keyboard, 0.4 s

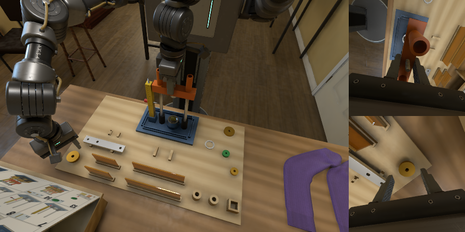R -358 580 277, -6 100 6, -71 0 -70, 60. L 3 406 428, 0 100 0, -27 0 -96, 28. Base. Camera 1442, 2 80 61, 100 -2 0

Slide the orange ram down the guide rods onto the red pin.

L> f56 x11
